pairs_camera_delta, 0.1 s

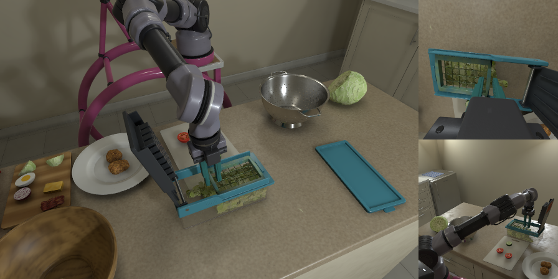R 9 101 666, 12 72 69, -92 33 -19, 20. Camera 1530, -5 -74 -67

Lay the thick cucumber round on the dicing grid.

position x=+2 y=-28 z=-15 rotation rx=-0.6 ry=-0.6 rz=+0.7 grip=+40
